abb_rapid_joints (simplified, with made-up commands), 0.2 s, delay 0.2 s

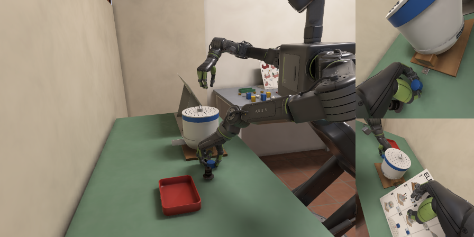R joints 104 65 -87 121 94 -64 15, 430 -183 231, 1 0 -100, 73 69 1, 32, tips 15 23 124, 24 70 126, 6 71 125, -10 41 66, -21 39 59. L joints 83 66 -106 116 52 -40 42, 459 233 18, 1 0 -100, -90 43 -1, 24, tips 15 -27 125, 24 -66 126, 6 -67 125, -10 -41 63, -21 -40 57. Torso joints 394. Base. Camera 519 1033 457, 6 -95 -31, -100 -4 -7
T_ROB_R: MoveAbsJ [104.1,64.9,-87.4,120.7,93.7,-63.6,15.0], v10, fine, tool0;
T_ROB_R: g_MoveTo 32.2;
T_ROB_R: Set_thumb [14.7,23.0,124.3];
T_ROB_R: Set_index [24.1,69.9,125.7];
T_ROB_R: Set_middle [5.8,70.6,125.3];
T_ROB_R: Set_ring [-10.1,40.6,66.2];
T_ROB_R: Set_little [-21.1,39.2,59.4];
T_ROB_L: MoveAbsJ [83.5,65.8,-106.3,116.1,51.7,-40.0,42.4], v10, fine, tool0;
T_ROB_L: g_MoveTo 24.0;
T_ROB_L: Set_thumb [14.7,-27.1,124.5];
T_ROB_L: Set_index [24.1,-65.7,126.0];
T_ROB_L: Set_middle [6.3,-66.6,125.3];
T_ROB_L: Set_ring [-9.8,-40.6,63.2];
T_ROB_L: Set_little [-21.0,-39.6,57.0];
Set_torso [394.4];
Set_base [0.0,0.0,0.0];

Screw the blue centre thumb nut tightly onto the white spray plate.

T_ROB_R: MoveAbsJ [104.2,64.8,-87.3,120.6,93.8,-63.7,15.0], v10, fine, tool0;
T_ROB_R: g_MoveTo 32.4;
T_ROB_R: Set_thumb [14.4,22.8,124.5];
T_ROB_R: Set_middle [5.8,70.5,125.3];
T_ROB_R: Set_ring [-10.2,40.6,66.4];
T_ROB_R: Set_little [-21.6,39.5,59.4];
T_ROB_L: MoveAbsJ [90.7,64.2,-101.1,124.7,50.1,-62.0,66.0], v300, fine, tool0;
T_ROB_L: g_MoveTo 8.7;
T_ROB_L: Set_thumb [16.6,-44.9,119.6];
T_ROB_L: Set_index [22.9,-54.6,122.7];
T_ROB_L: Set_middle [6.3,-59.5,122.3];
T_ROB_L: Set_ring [-9.8,-40.6,58.6];
T_ROB_L: Set_little [-21.0,-40.6,54.1];
Set_torso [393.2];
